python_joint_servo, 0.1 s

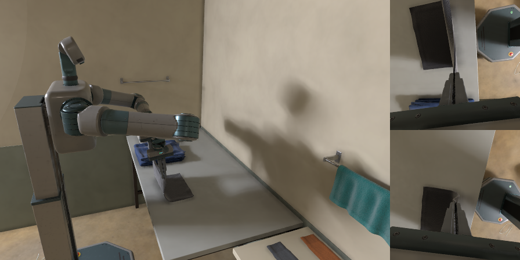R joints 91 31 -118 131 -114 71 15, 446 -127 172, 10 0 -99, -99 1 -10, 4. L joints 70 35 -92 130 63 -91 5, 448 123 171, 10 0 -99, -99 0 -10, 3. Torso joints 834. Base. Camera 134 -1294 900, 36 86 -36, 92 -38 2
right.servo_j([1.586, 0.545, -2.051, 2.280, -1.992, 1.238, 0.263])
right.gripper.move(0.004)
left.servo_j([1.223, 0.616, -1.611, 2.267, 1.094, -1.582, 0.084])
left.gripper.move(0.003)
torso.move(0.834)
base.move(0.000, 0.000, 0.000)

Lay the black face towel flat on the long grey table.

right.servo_j([1.542, 0.543, -2.061, 2.259, -1.965, 1.213, 0.240])
right.gripper.move(0.000)
left.servo_j([1.184, 0.617, -1.625, 2.252, 1.109, -1.562, 0.074])
left.gripper.move(0.000)
